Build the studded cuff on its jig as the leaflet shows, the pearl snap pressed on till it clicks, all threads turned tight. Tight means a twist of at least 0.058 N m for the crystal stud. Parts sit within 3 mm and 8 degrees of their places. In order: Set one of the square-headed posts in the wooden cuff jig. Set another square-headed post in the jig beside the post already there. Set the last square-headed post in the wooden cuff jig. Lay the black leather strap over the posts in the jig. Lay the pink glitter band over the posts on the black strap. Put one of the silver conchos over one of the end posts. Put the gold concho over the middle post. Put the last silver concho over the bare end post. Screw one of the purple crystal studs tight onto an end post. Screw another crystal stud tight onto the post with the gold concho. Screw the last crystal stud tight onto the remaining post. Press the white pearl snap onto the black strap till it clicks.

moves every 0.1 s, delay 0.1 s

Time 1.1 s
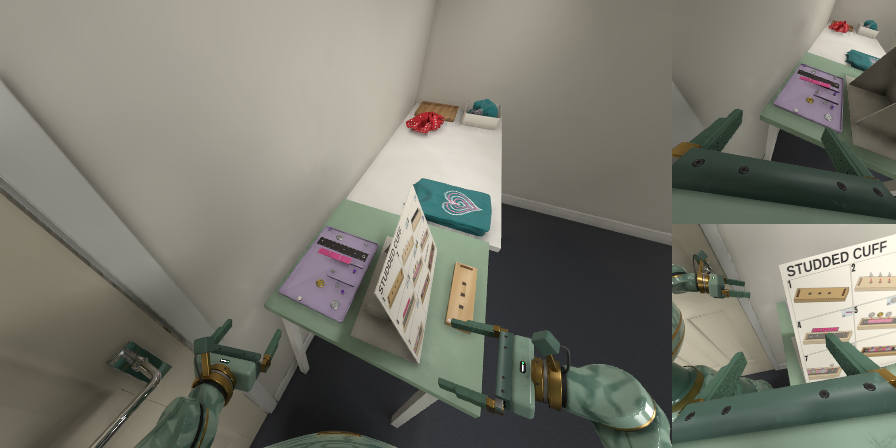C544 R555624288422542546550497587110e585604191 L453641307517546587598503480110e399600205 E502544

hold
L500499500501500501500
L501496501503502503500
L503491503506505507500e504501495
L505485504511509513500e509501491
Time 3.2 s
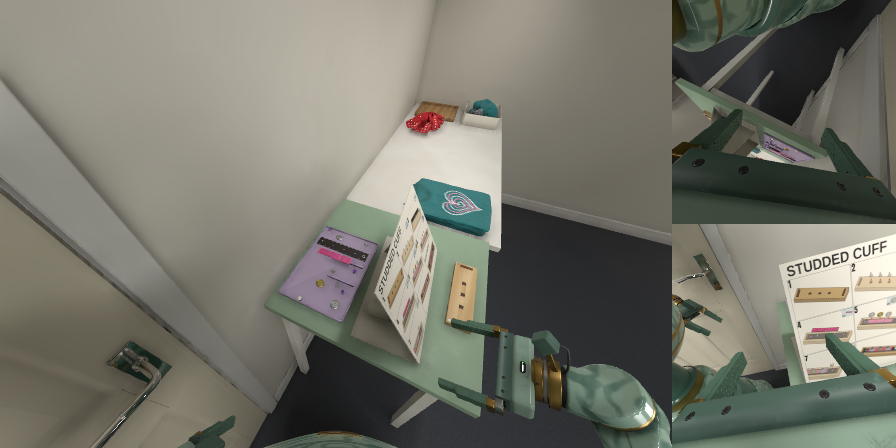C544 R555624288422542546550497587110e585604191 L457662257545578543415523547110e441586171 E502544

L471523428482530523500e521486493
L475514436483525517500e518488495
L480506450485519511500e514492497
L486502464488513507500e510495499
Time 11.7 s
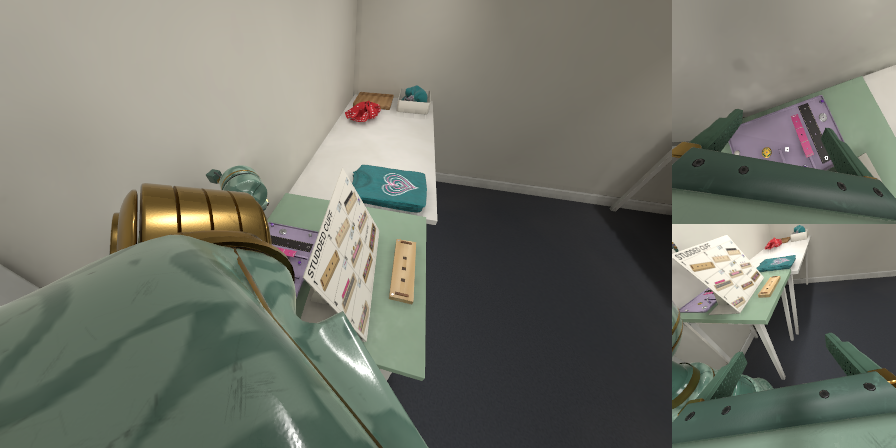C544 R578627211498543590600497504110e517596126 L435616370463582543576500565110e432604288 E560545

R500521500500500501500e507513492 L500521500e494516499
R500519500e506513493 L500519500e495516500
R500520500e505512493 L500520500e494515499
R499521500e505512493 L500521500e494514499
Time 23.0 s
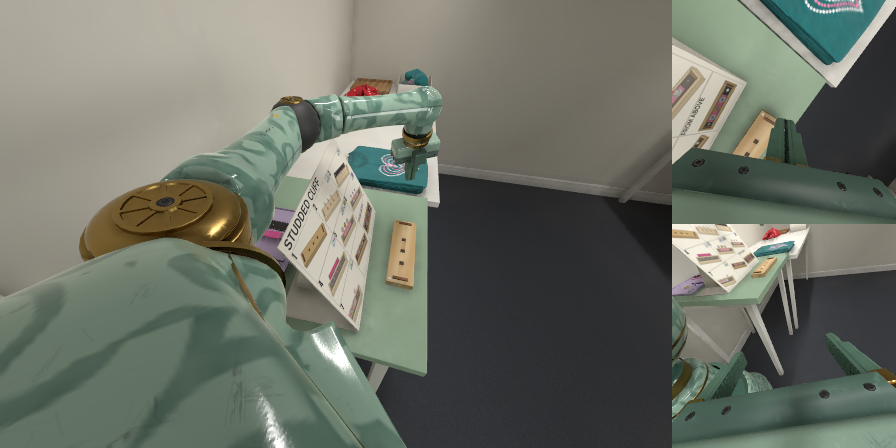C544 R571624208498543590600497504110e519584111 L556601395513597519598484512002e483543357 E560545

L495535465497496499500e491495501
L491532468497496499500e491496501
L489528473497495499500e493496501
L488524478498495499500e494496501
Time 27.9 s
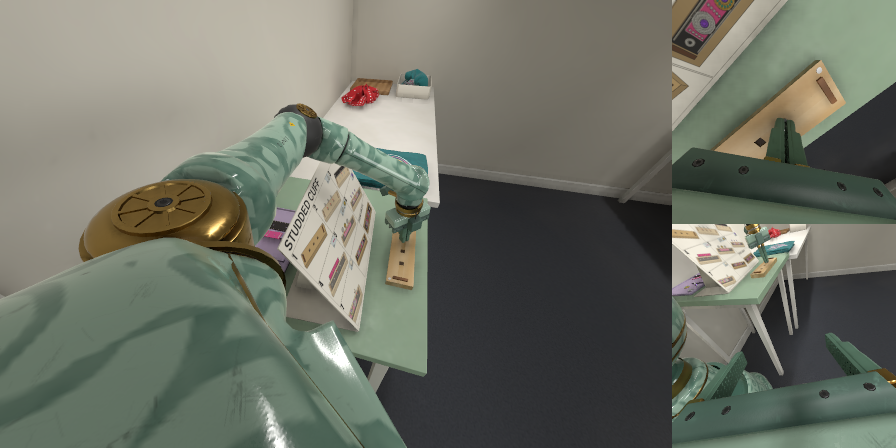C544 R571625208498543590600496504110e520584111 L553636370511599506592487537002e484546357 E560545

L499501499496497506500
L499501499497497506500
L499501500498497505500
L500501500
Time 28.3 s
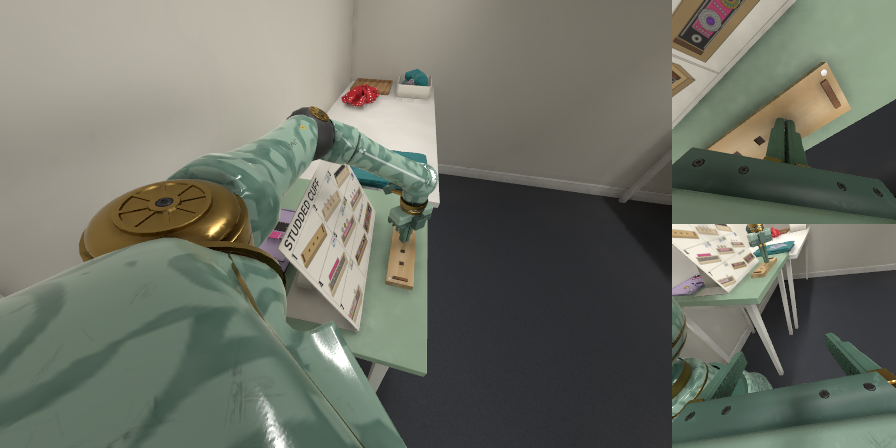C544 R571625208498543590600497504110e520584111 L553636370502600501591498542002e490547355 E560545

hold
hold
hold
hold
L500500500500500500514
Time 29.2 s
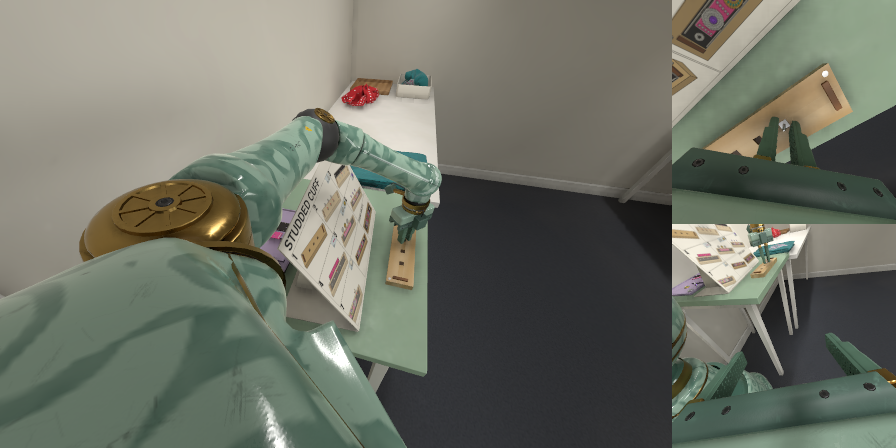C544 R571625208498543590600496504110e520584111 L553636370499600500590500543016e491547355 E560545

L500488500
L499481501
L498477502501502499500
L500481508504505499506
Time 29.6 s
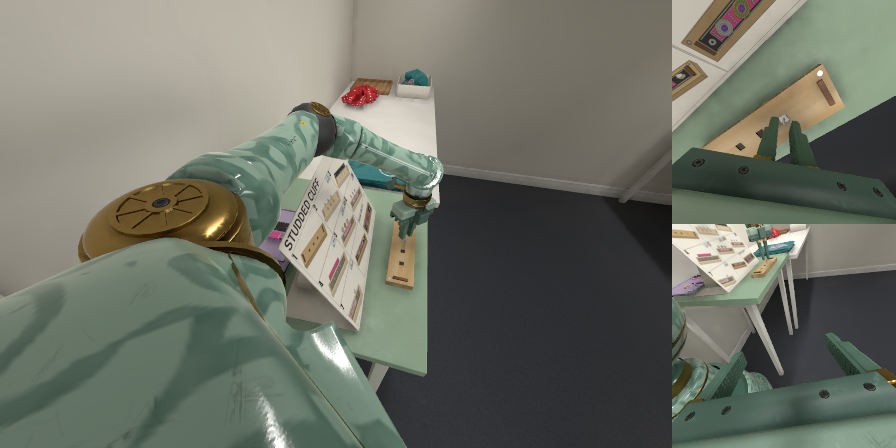C544 R571625208498543590600497504110e520584111 L553631370500600500590500543016e490545355 E560545

L505490517508510498500
L510499519509512497500
L514503515507509498500
L512502509504505499500
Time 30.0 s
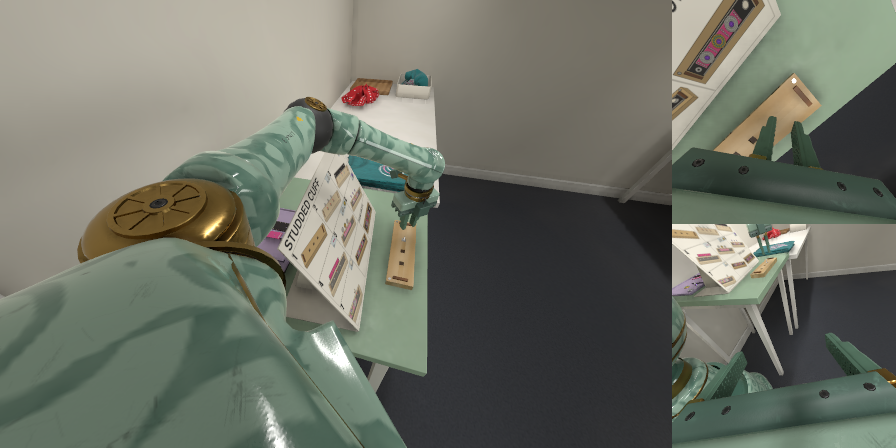C544 R571625208498543590600496504110e520584111 L556627377504599511595493530022e488543356 E560545

L506501503502502499500
hold
hold
hold
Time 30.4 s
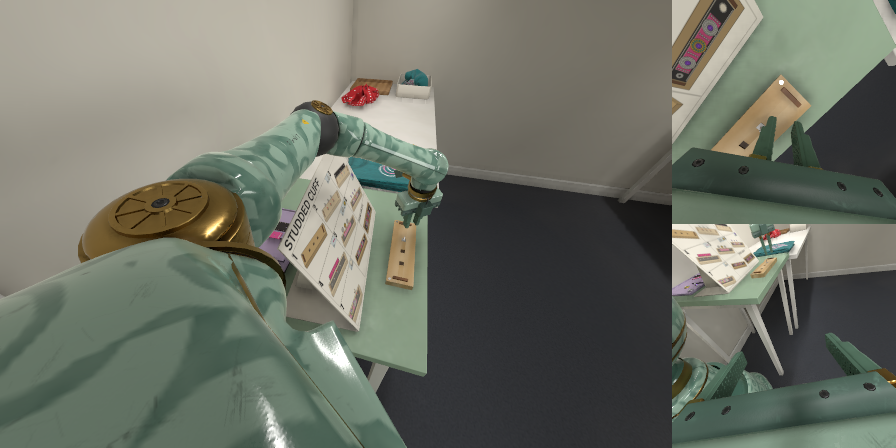C544 R571625208498543590600496504110e520584111 L559628378505599513596491527022e491544355 E560545

L500499501
L501494507501501499500
L503487516503503498500
L504478527505505497500e495498501
L503469538506507496500e493501502
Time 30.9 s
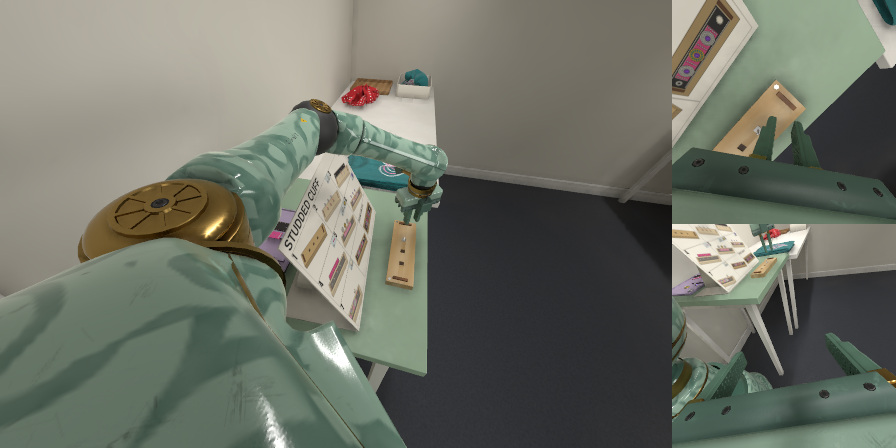C544 R571625208498543590600496504110e520584111 L559625382507599515596489525022e491544355 E560545

L498462549508508496500e490501502
L489456556510507497500e488500503
L477452562511507498500e484499503
L464452564510506499500e483499503
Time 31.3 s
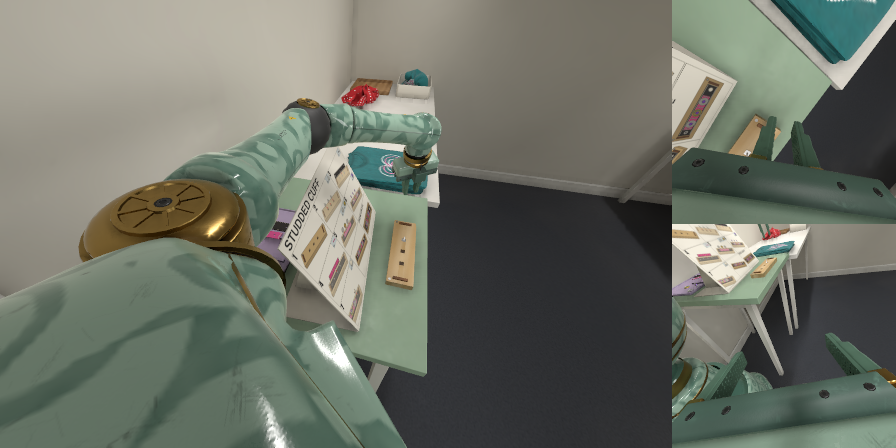C544 R571625208498543590600497504110e520584111 L558609402514596524598482512022e487544356 E560545

L451454563509505501500e483499503
L439459558508505503500e481499503
L432466550506504504500e480498502
L428474541504503504500e481497502
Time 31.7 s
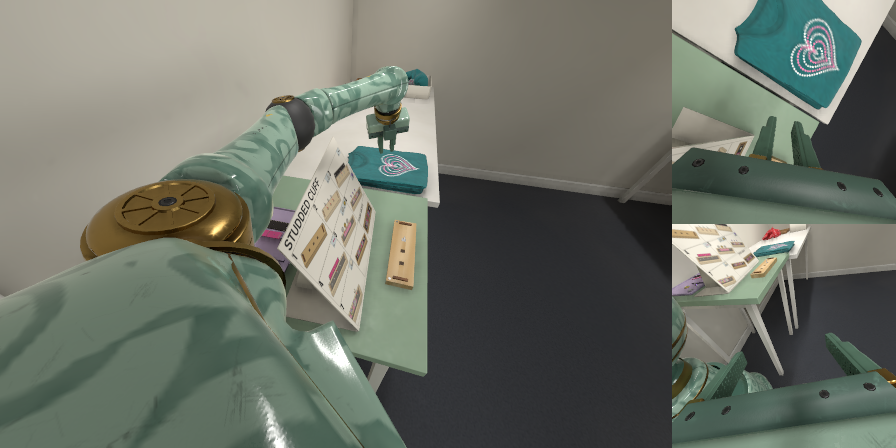C544 R571624208498543590600497504110e520584111 L539590428516593534598483501022e479543358 E560545

L430482530501503504500e483498500
L433488521500503504500e482498501
L444494513499503503500e485498501
L456497507498502503500e490498499
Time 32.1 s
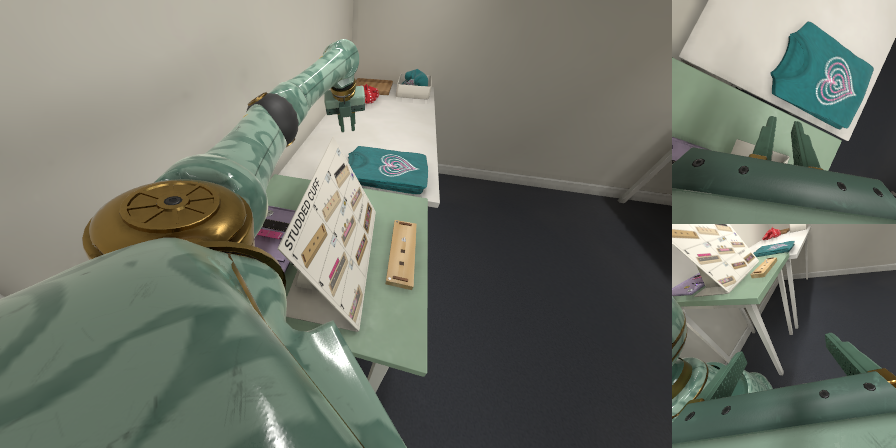C544 R571625208498543590600496504110e520584111 L509581442513593535599488496022e472542358 E560545

L469499504499502502500e492499500
L483500502e494500501
L493500500500500501500e498500501
Le500500501
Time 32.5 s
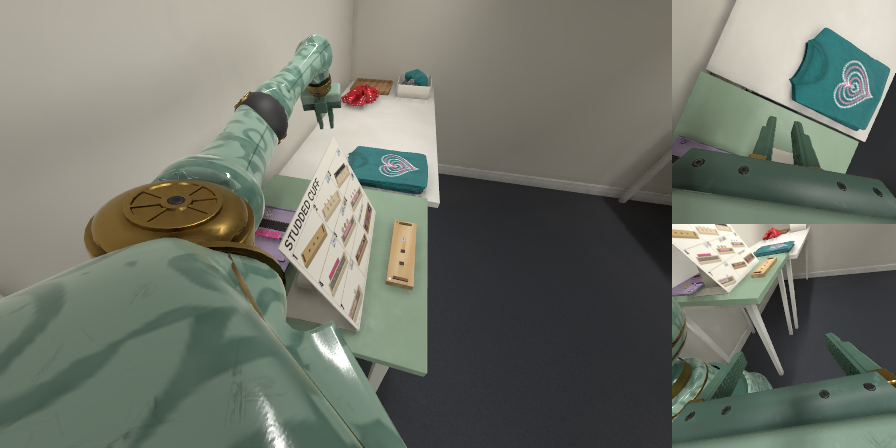C544 R571625208498543590600496504110e520584111 L495581445512594533599490493022e468541358 E560545

L500499500500500500500
L500499500
L499501499
L495508496499500500500
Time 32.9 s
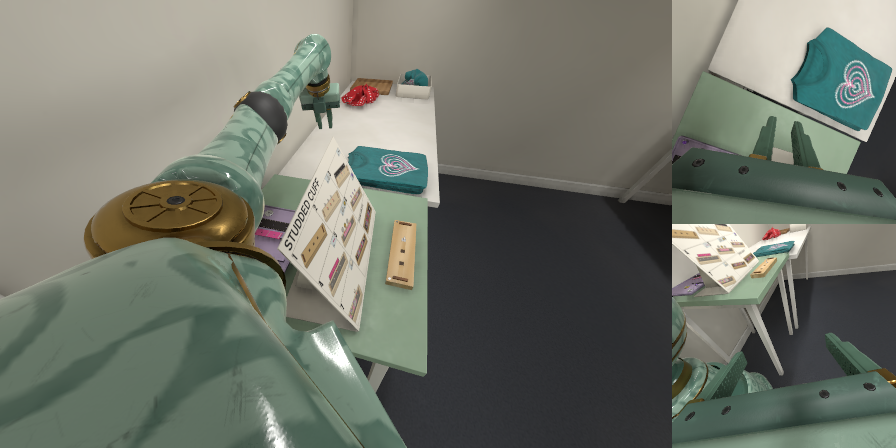C544 R571625208498543590600496504110e520584111 L495581445511594533599490493022e468541358 E560545

L490515494498501501500
L487518493498501501500
L486519492498501501500
L486520491497501501500
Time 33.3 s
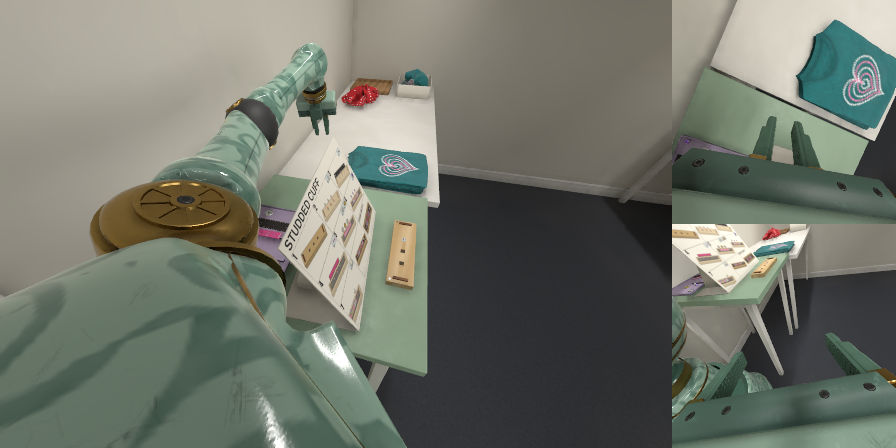C544 R571625208498543590600497504110e520584111 L491587443511595531599491492022e462544358 E560545

L486519491497502501500
L486520488497502501500
L484522484497501501500
L478528476496502502500
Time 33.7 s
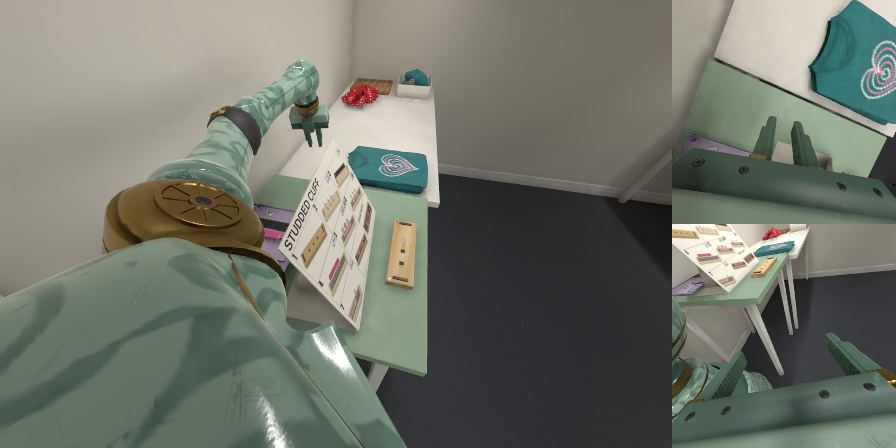C544 R571625208498543590600497504110e520584111 L485596439510596527599493490022e454547356 E560545

L474533467495503502500
L473534458495503502500
L472532450494503502500
L474528444493503502500
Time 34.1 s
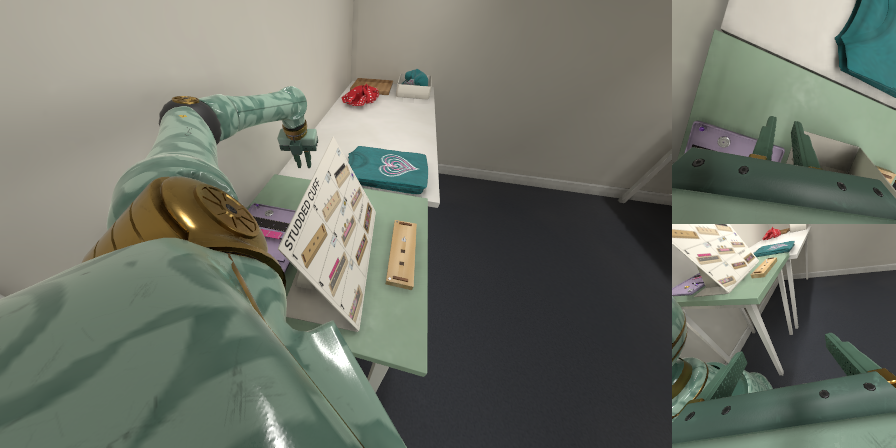C544 R571624208498543590600496504110e520584111 L475609426507597522599496487022e437539352 E560545

L476524441493503502500
L477521438494503502500
L479518438494502501500
L481515437494502501500e490476486
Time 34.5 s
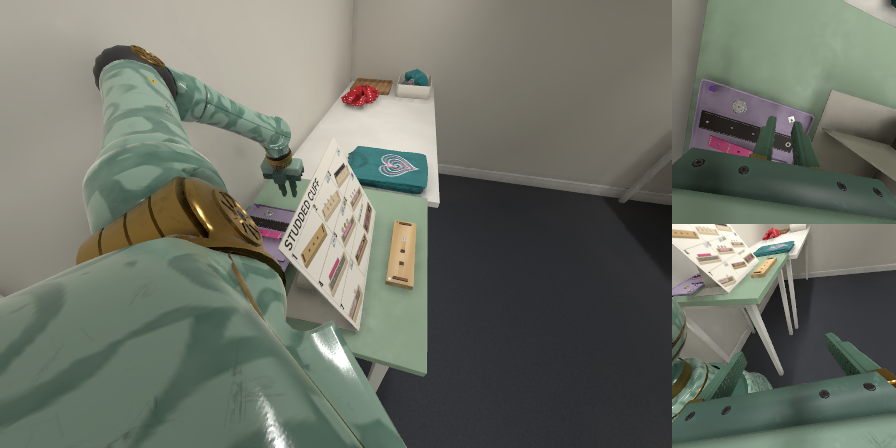C544 R571625208498543590600496504110e520584111 L464620402504599514599498483022e429522346 E560545

L483513437495503502500e492479487
L485512435495503502500
L487511436495502501500
L490511441495502501500
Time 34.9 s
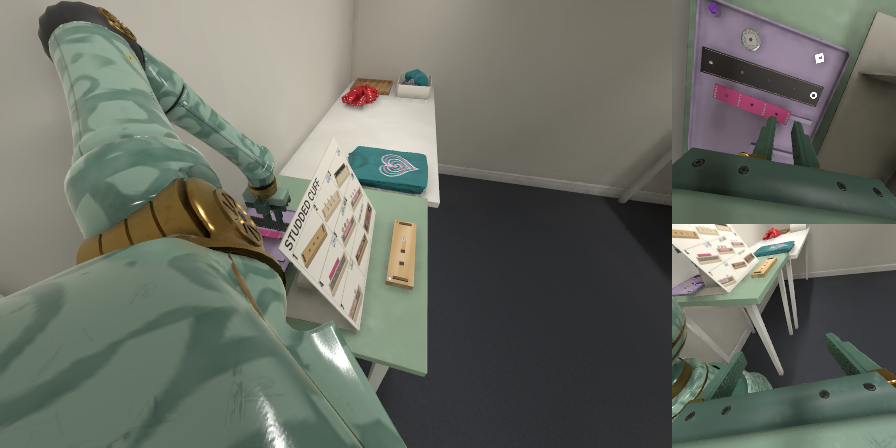C544 R571625208498543590600496504110e520584111 L455626374502600507598500480022e427511340 E560545

L492512448495502501500
L495516465496502501500
L498517482
L499512492
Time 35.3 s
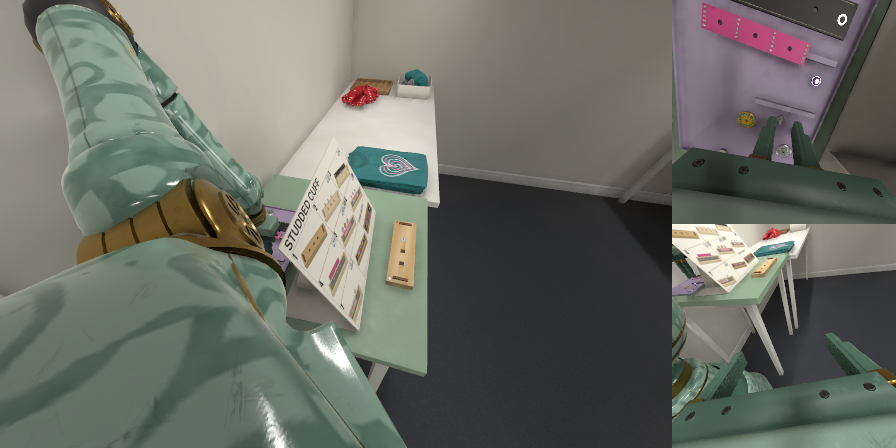C544 R571625208498543590600496504110e520584111 L451632353500600501597500477022e427510340 E560545

hold
hold
hold
L500500501
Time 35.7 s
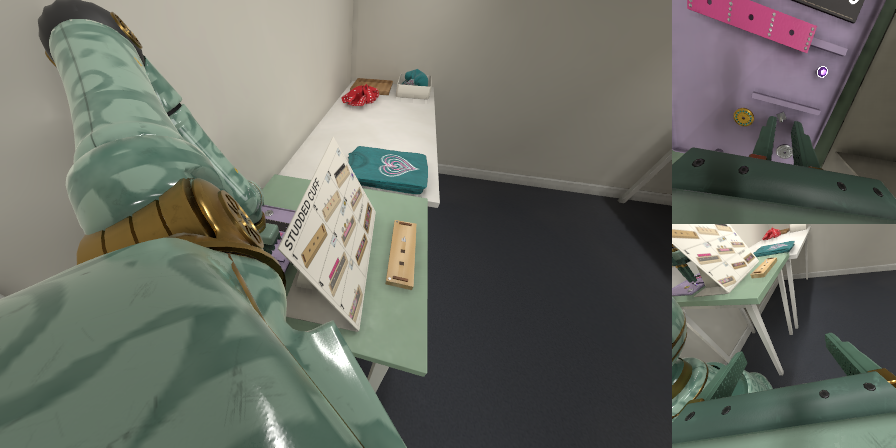C544 R571625208498543590600496504110e520584111 L451635351500600500597500477022e427512341 E560545

L499502502
L498504502
L498504501
L498504502
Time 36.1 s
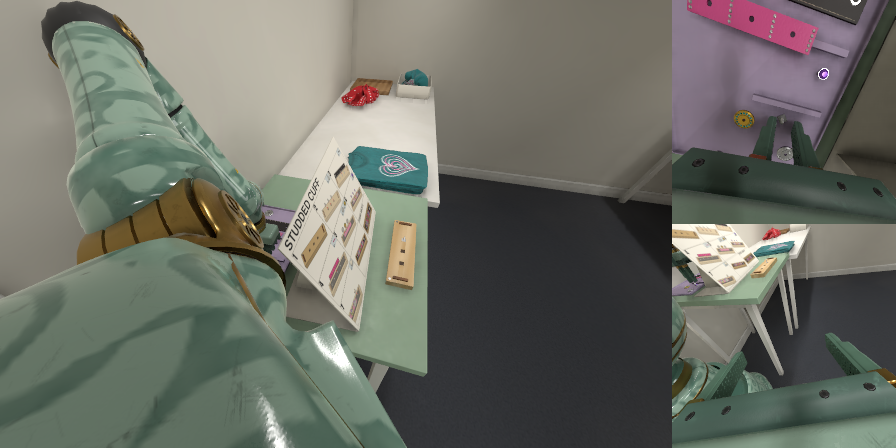C544 R571625208498543590600496504110e520584111 L451636352500600500597500477022e427513341 E560545

L498505502
L499505501
L500505499
L500504499
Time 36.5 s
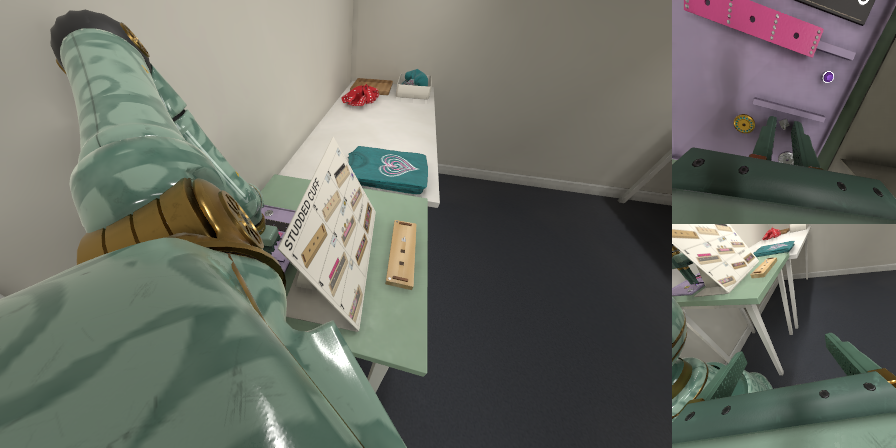C544 R571625208498543590600496504110e520584111 L450638353500600500597500477022e427515342 E560545

L500504500
L500505501
L500505500
L500505500
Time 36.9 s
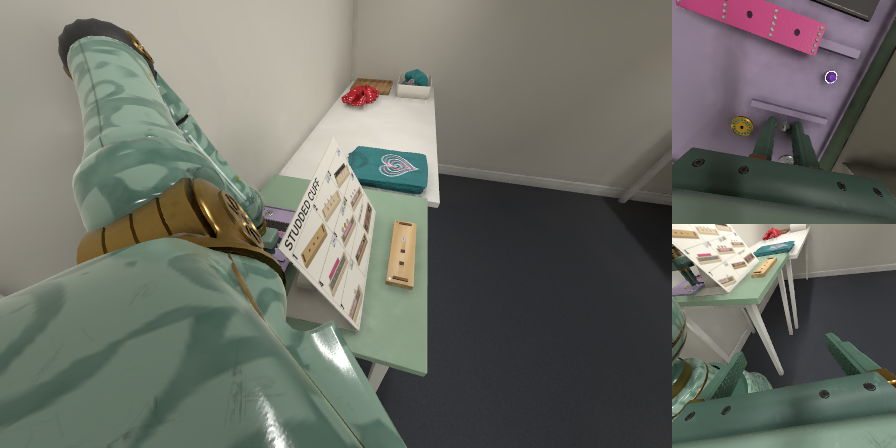C544 R571625208498543590600496504110e520584111 L450640352500600500597500477022e427517343 E560545

L500500500
hold
hold
hold
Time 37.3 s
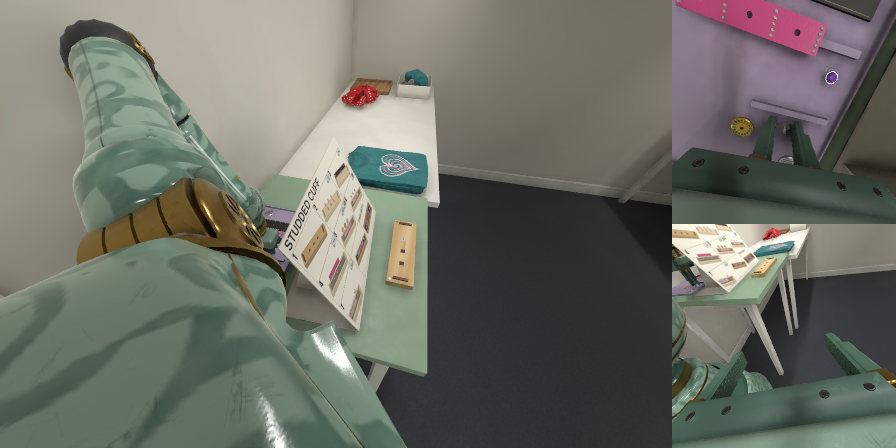C544 R571625208498543590600496504110e520584111 L450640352500600500597500477022e427517343 E560545

hold
hold
L500498500
L500496499
hold
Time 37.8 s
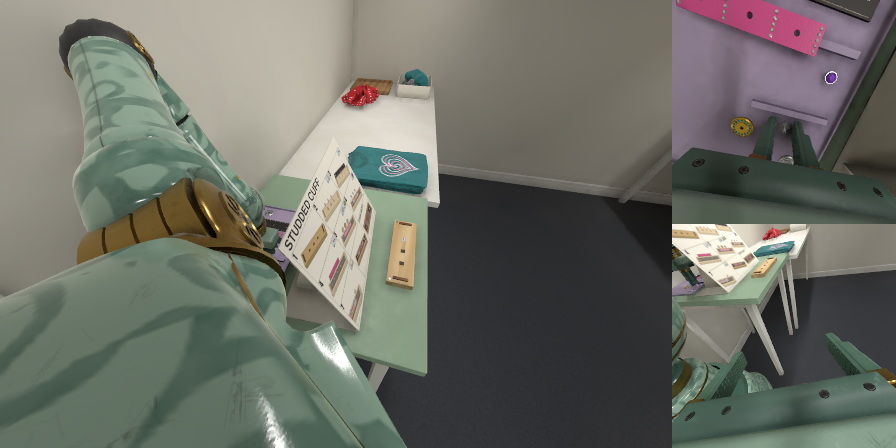C544 R571625208498543590600496504110e520584111 L450640352500600500597500477022e427516343 E560545

L499498500
L499499500500500500478
hold
L500500500
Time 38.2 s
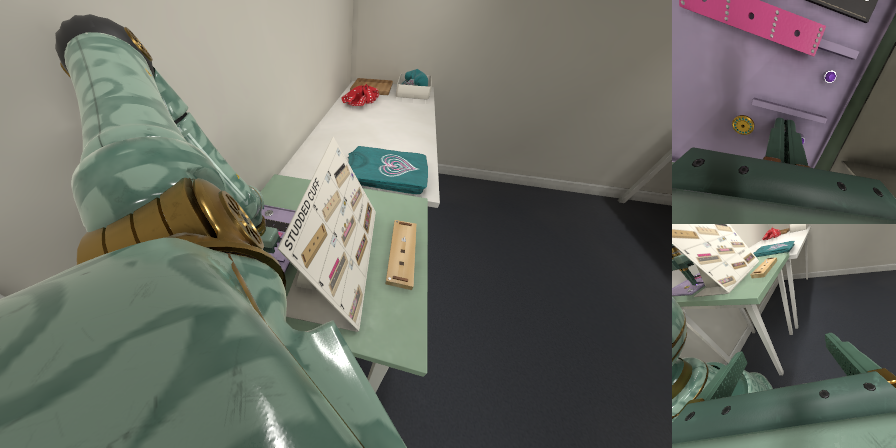C544 R571625208498543590600496504110e520584111 L450639352500600500597500477002e427516343 E560545

hold
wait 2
L500490501
L500481504
L502480517501501499500
